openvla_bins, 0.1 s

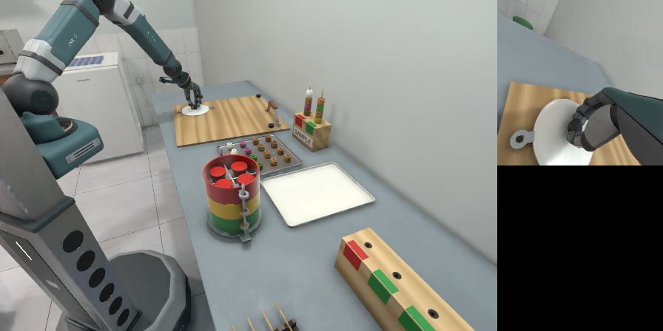R -265 -297 1271, 4 82 57, 48 -52 71, 21, tips 15 28 124, 24 64 125, 7 64 125. Base. Camera 1382, -2 -81 -58

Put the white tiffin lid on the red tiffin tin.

128 122 124 128 128 128 16 128 128 128 128 128 128 128 128 128 128 128 128
